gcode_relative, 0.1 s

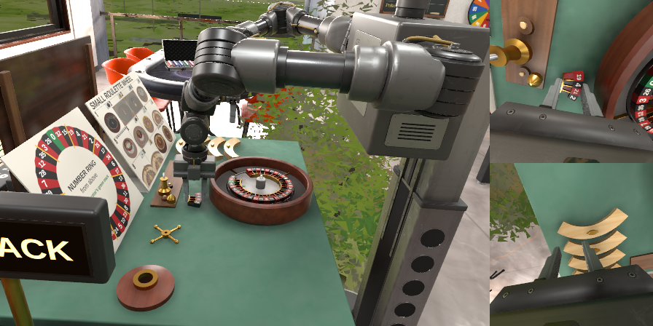R 458 -399 117, 0 0 -100, -2 100 0, 41. L 529 33 25, 0 0 -100, -100 -10 0, 36. Base. Camera 387 861 557, 1 -89 -45, -100 -4 6

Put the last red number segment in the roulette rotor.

T2 G91 G1 X-0.1 Y0.0 Z12.9 A0.0 B0.0 C0.0 S0.0
